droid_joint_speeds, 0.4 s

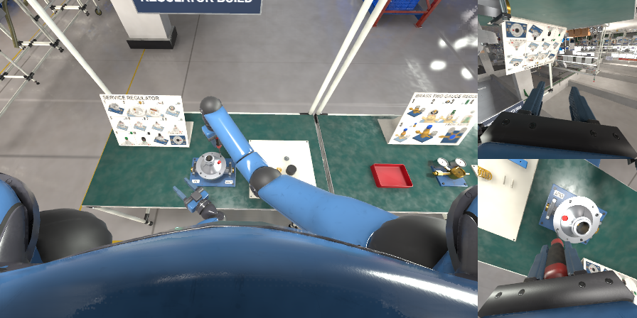R joints -35 35 67 0 -103 0, 535 105 235, 0 -1 -100, -57 82 -1, 30. L joints -46 -20 83 -89 -96 105, 346 257 176, 65 76 3, -75 63 22, 49. Torso joints 845. Base. Camera 92 1 942, 45 1 -89, 2 -100 0

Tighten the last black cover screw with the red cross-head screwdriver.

[0.01, 0.01, -0.01, 0.00, 0.00, 2.08, 0.99, 0.00, 0.00, 0.00, 0.00, 0.00, 0.00, 0.48, 0.000, 0.000, 0.000, 0.000]
